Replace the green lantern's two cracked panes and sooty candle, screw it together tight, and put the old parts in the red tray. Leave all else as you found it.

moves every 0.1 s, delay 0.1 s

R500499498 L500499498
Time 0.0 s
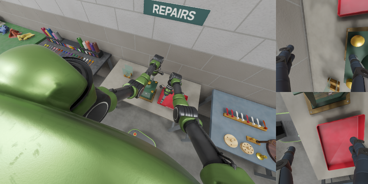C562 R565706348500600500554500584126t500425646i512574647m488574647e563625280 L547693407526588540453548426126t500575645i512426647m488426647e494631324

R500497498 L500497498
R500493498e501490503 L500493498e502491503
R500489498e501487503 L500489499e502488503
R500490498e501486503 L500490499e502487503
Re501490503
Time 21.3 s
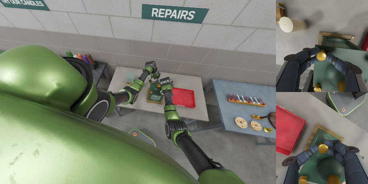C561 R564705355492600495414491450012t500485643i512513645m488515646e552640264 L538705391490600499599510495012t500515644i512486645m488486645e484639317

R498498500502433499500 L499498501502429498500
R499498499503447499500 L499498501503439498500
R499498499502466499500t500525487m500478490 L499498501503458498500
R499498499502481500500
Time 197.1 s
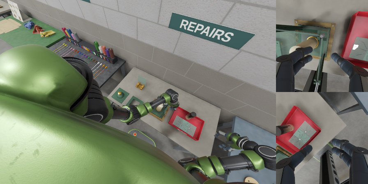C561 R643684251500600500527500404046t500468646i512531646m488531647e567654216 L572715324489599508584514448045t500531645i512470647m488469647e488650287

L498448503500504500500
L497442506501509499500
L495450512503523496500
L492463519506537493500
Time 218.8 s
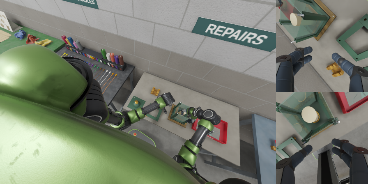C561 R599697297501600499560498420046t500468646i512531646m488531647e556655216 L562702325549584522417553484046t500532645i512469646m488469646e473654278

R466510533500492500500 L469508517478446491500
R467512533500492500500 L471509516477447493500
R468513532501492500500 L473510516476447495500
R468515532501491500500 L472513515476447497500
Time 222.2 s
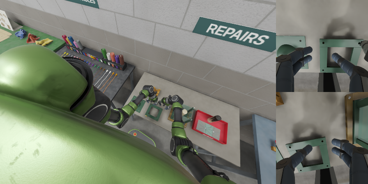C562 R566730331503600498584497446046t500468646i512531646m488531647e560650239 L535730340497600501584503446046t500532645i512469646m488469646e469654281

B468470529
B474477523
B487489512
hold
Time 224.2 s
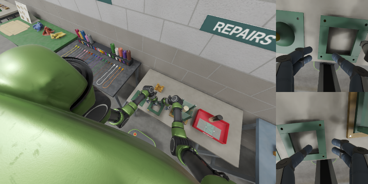C561 R566732332502600498584497446046t500468646i512531646m488531647e560650243 L535732341497600502584503446046t500532645i512469646m488469646e470654284

R500531498 L499531499
R500526497 L499527498
R500522498 L499522498
R500519498 L499519498
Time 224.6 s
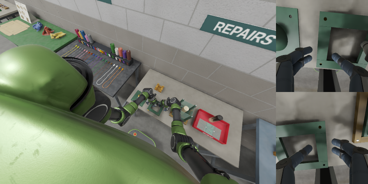C561 R566742331502600498584497446046t500468646i512531646m488531647e561649246 L535742340497600501584503446046t500532645i512469646m488469646e471654286

L500513499
hold
hold
R499501499
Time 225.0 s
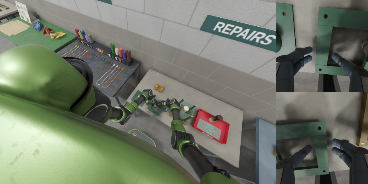C561 R566747331502600498584497446046t500468646i512531646m488531647e562647249 L535747340497600501584503446046t500532645i512469646m488469646e473653288

hold
hold
R500499499
hold
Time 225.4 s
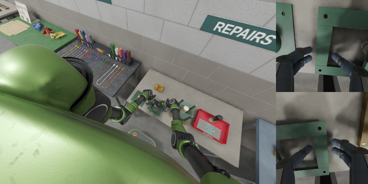C561 R566747331503600498584497446046t500468646i512531646m488531647e562647250 L535747340497600501584503446046t500532645i512469646m488469646e473653288

hold
R501499499
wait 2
R501499500t500508500i500492501m500491500 L500499500t500492500i500508500m500508500
Rt500512500i500489501m500487500 L500499501t500489500i500511500m500511500
R500499501t500512500i500488500m500487500 Lt500488500i500512500m500511500
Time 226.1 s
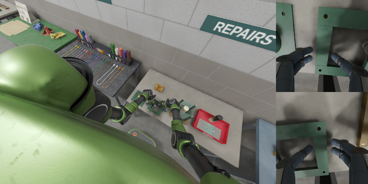C561 R566747331503600498584497446039t500471646i512528647m488527647e562647250 L535747340497600501584503446040t500529645i512472646m488472646e473653288

Rt500509500i500491500 Lt500489500i500512500m500511500
Rt500508497i500495498m500495498 Lt500497499i500501500m500501500
R500499499t500522489i500485493m500484492 L499500499500501500500t500484493i500510496m500510496
Rt500535479i500474487m500473486 Lt500470484i500521490m500521490
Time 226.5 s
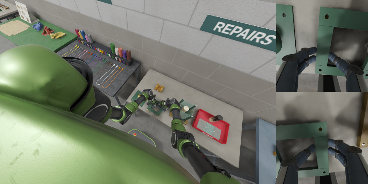C561 R566747331502600498584497446025t500478646i512520647m488520647e562647250 L535747341497600501584503446026t500523646i512480647m488479647e473653288

Rt500536478i500473487m500472486 Lt500463477i500528486m500528486
Rt500537478i500471487m500470486 Lt500465479m500527487
Lt500463479i500530486m500529487
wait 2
Lm500529486
R501498499 L499498500
R501492499 L499492499
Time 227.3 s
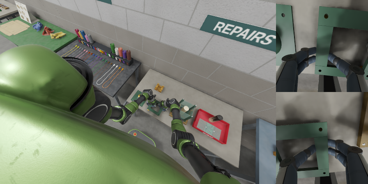C561 R566747331503600498584497446022t500480644i512519646m488519646e562647250 L535747341497600501584503445022t500520644i512481646m488481645e473653288

R502483499 L500484499
R505470498 L504470498
R509457497 L508457497
R514443496 L512443496500499500500
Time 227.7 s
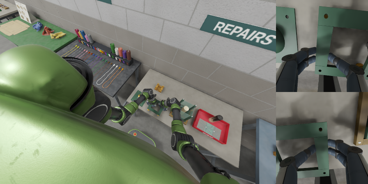C561 R566742331503600498584497446022t500480644i512519646m488519646e561648247 L536742340497600502584503445022t500520644i512481646m488481645e472653287

R517433495500499500500 L515433496
R518427495 L516428495
R519425495 L517425496
R521424495 L519424495
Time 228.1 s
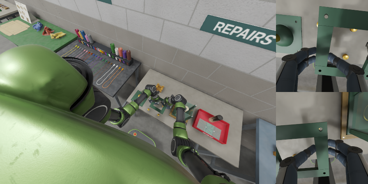C561 R571723331503600499585497447022t500480644i512519646m488519646e561651241 L540723340497600502584503446022t500520644i512481646m488481645e471654284

R524426495 L522426495500499500500
R535434493500499500500 L533435494
R548447492 L546448492
R561467490 L560467491
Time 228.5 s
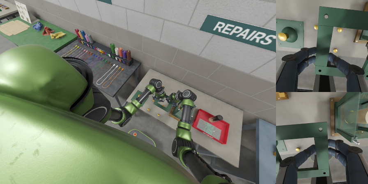C561 R579702330503600499585497447022t500480644i512519646m488519646e563651239 L548702339497600502585503447022t500520644i512481646m488481645e473654285

R571484489 L569484490
R576496489 L575497490
R578503489 L576503489
R574505489 L572506489
